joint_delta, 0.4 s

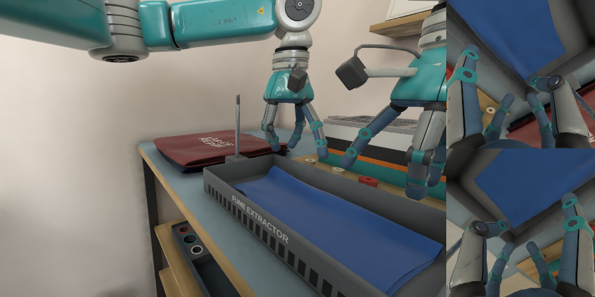R joints 105 24 -83 86 102 -82 97, 437 20 85, 0 1 -100, 96 -27 0, 36, tips 0 -28 123, 76 0 122, 0 22 123, -22 0 123. L joints 84 51 -66 91 -88 94 -139, 513 205 82, -1 0 -100, -96 27 1, 29, tips 0 20 123, 76 0 122, 0 -23 123, -21 0 123. Torso joints 334. Base. Head 39 15. Camera 151 59 172, 75 61 -26, 63 -78 0

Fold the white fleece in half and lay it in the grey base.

R536517536480536450481497t500500500i499500500m500497500r500500500 L551496520466535549491499t500500500i500500500m500500500r499500501 B500500500
